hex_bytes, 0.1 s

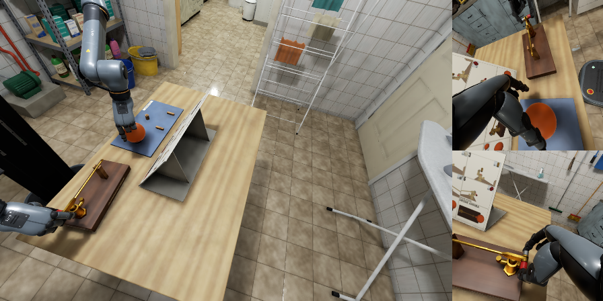R -406 620 195, 8 94 34, 95 3 -31, 21, tips 15 19 124, 25 67 124, 6 44 64, -13 42 57. L -329 591 553, -10 93 36, -25 -37 89, 70, tips 17 13 122, 29 -103 124, 6 -44 75, -13 -40 66. Base. Camera 1510, 10 78 62, 99 -13 0

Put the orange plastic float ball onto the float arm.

800800800800800800EFB7F97F28018008008008008008007FE80C7F6800800800800800800450800800800800800800800800800800800800800800800
